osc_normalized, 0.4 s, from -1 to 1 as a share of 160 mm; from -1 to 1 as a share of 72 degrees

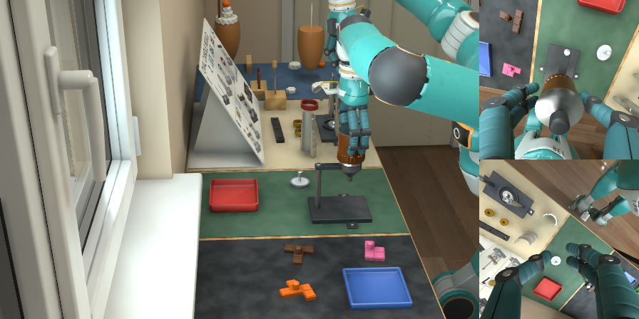R 379 -211 251, -10 4 -99, -63 77 9, 21, tips 0 -20 145, 12 18 146, -12 18 146. L 400 7 176, -1 0 -100, 16 -99 0, 59, tips 0 38 145, 12 -38 147, -12 -38 147. Base. Camera 651 1365 836, -1 -89 -46, -100 2 -2

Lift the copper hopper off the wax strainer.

[0.000, 0.000, 0.000, 0.000, 0.000, 0.000, 0.66, 0.000, 0.000, 0.000, 0.000, 0.000, 0.000, 0.000, 0.000, 0.000, -0.009, 0.002, 0.002, -0.001, -0.001, -0.650, 0.04, 0.000, 0.008, 0.006, 0.000, 0.000, 0.000, 0.000, 0.000, 0.000, 0.000, 0.000, 0.000]
